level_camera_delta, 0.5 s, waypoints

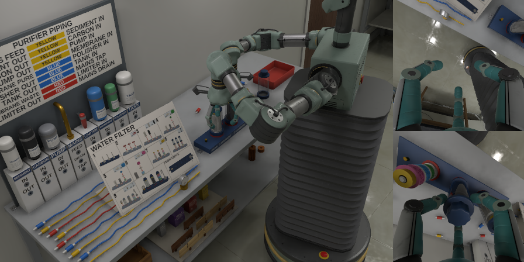R 95 1046 1617, 1 100 0, -69 1 -72, 52, tips 0 -33 146, 30 17 146, -30 17 146. L 35 896 1238, 0 100 1, -23 -1 97, 69, tips 0 43 147, 37 -21 147, -37 -21 147. Base. Camera 2017, -4 60 80, 100 6 0

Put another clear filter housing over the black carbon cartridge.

R501499499500499500512t500493500i504503500m494503500 L500500500500500500501t500500500i500500500m500500500 B500500499
